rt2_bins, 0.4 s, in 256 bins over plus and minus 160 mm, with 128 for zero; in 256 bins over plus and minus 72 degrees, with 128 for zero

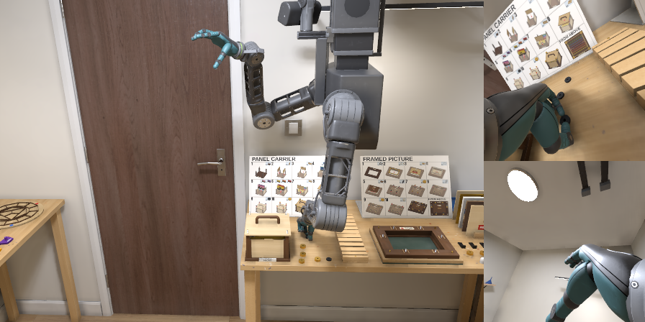R 503 91 834, 53 77 -34, 48 6 88, 96, tips 15 -12 123, 21 106 124, 4 106 125, -13 107 122. L 132 -82 1, 1 -1 -100, -30 95 -1, 7, tips 18 -31 107, 18 -62 108, 6 -45 64, -10 -42 57. Base. Camera 210 1599 992, 11 -93 -35, -99 -11 -3

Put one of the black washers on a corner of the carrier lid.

0 128 128 128 128 128 128 0 128 128 128 128 128 128 128 128 128 128 128 128 128 129 144 128 128 128 255 128 128 128 128 128 128 128 128 128 128 128 128 128 128 128
